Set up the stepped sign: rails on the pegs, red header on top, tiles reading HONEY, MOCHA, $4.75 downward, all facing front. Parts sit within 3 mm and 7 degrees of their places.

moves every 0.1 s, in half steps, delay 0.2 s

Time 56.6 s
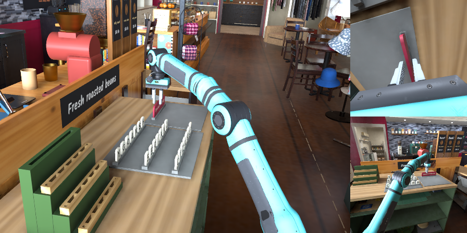C523 R481645648501600500402501520022

hold
hold
R500496498500500500478
hold
hold
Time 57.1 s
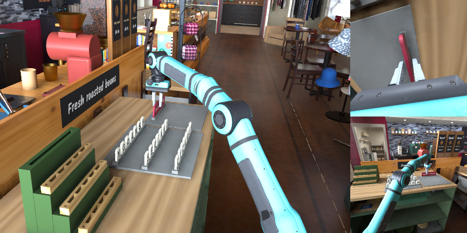C523 R482647648500600500402500520022

hold
hold
hold
hold
hold
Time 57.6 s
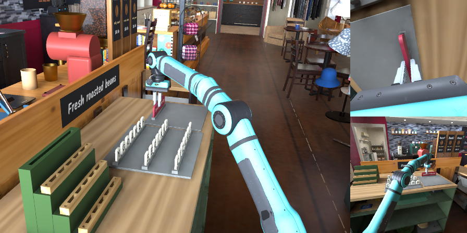C523 R481647648501600500402501520007

hold
R501482496
R501466494
R496446480
R488434462
R478428429
R468430400
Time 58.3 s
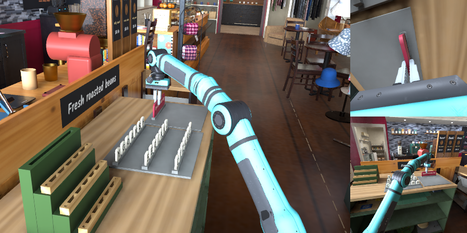C523 R481644648500600500402501520007

R461436379
R459442367
R460446363
R460448361
R461450359
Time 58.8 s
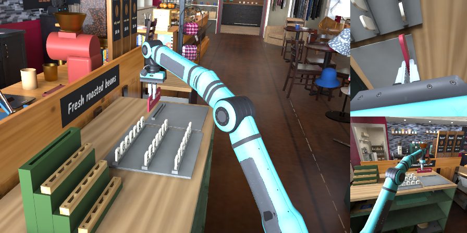C523 R475631629501600500402501520007

R461454359
R461454359
R461456359502500500500
R461456357
R463456357
